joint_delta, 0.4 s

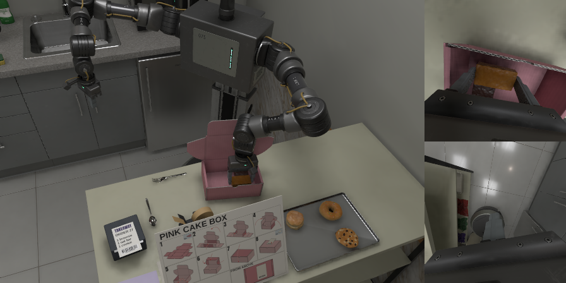R joints 114 53 -121 108 -74 10 -22, 483 -399 172, 0 0 -100, -26 -97 0, 0. L joints 97 42 -122 123 -67 -15 26, 428 308 56, 7 7 -100, 61 -79 -1, 81. Torso joints 792. Base. Camera 1293 602 1194, -62 -31 -71, -49 87 5

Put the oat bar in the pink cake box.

R500500500500500500500501 L447500495466532457465513 B500500500
